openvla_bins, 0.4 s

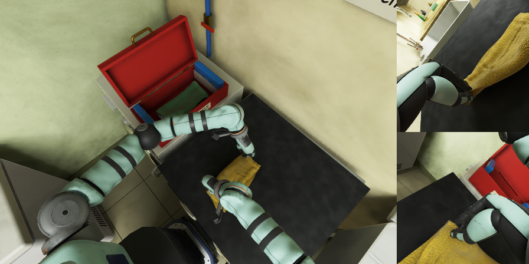R 41 206 753, 5 44 90, -67 -65 36, 2, tips 12 26 105, 18 41 105, 5 40 106. L 178 84 802, 7 39 92, -69 -64 33, 1, tips 13 -33 105, 19 -46 106, 4 -47 104. Base. Camera 1693, -7 -43 -90

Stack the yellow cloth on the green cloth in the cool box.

114 69 94 125 129 145 0 128 128 128 128 128 128 128 128 128 117 71 93 157 128 124 0 128 128 128 128 128 128 128 128 128 128 128 128
